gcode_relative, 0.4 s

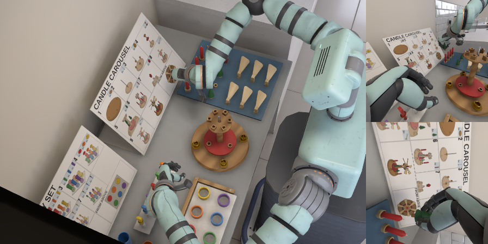R 553 -164 955, 10 -57 -82, 99 16 1, 13, tips 13 26 104, 18 52 105, 4 52 105. L 424 198 991, -34 -51 -79, -84 55 1, 16, tips 13 -25 105, 18 -54 105, 3 -53 105. Base. Camera 105 699 2453, 23 -41 -89, -93 -35 -8

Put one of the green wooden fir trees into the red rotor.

T1 G91 G1 X2.5 Y99.5 Z15.6 A-0.5 B-2.4 C-10.0 S0.0
T2 G91 G1 X0.1 Y0.7 Z-0.2 A0.0 B0.0 C0.0 S16.6
